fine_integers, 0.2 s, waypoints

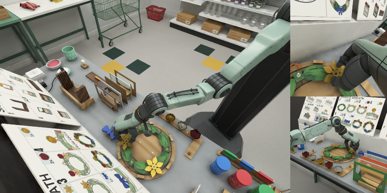R 848 -81 44, 12 14 -98, 75 -66 0, 19, tips 20 29 148, 20 81 150, 8 53 76, -14 51 67. Camera 933 227 711, -34 -56 -76, -86 52 1
84828,-8068,4357,-27816,-12506,-2638,1872,1967,2941,14835,2033,8104,15007,821,5341,7630,-1355,5064,6746

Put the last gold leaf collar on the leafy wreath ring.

84959,-8161,4152,-27817,-12510,-2642,365,2063,4042,14616,2201,7060,14688,821,5344,7622,-1353,5068,6738
